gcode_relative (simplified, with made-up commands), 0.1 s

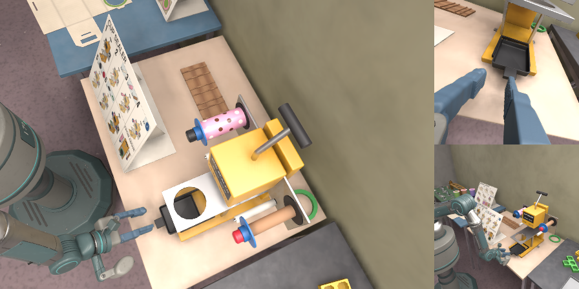R 330 -522 804, 81 -17 -57, -21 -98 0, 40. Base. Camera 394 -692 1763, 27 26 -93, 80 -59 7

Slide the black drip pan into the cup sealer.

G91 G1 X6.5 Y-1.2 Z-0.6 A0.1 B0.2 C0.2 S39.7
